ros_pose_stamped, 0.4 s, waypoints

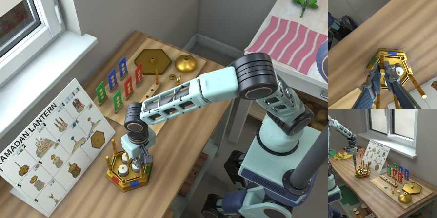R 409 312 152, 0 0 -100, 36 93 0, 10. Base. Camera 70 757 1242, 29 -51 -81, -87 -50 1
pose: {position: {x: 0.4089, y: 0.3124, z: 0.1518}, orientation: {x: 0.182, y: 0.983, z: 0.001, w: 0.001}}
gripper: {position: 0.0103}
base: {forward: 0.0000, left: 0.0000, turn_left: 0.000}

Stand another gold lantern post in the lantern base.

pose: {position: {x: 0.4087, y: 0.3124, z: 0.1415}, orientation: {x: 0.182, y: 0.983, z: 0.002, w: 0.002}}
gripper: {position: 0.0000}
base: {forward: 0.0000, left: 0.0001, turn_left: 0.000}
